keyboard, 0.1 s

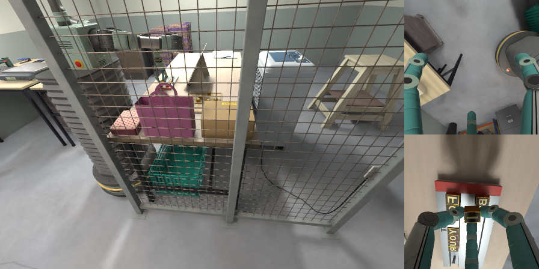R -348 512 1360, 0 100 -1, -85 0 53, 18, tips 0 -20 146, 18 11 147, -9 6 144. L -1071 310 1575, 0 100 0, 99 0 -17, 142, tips 0 82 147, 71 -41 147, -71 -41 147. Base. Camera 579, -3 63 78, 100 5 0

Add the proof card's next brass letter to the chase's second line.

R> a3 w1 x15
